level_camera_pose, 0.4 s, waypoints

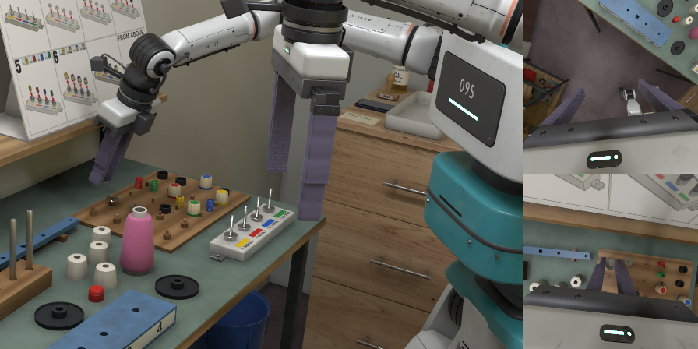R -230 605 1499, -32 94 15, 44 0 90, 24. L 72 354 908, 0 100 0, -23 0 97, 128. Camera 696, 4 36 93, 99 -11 0
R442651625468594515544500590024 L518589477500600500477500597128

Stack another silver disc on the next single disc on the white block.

R482650621469594515544500590000 L518588477
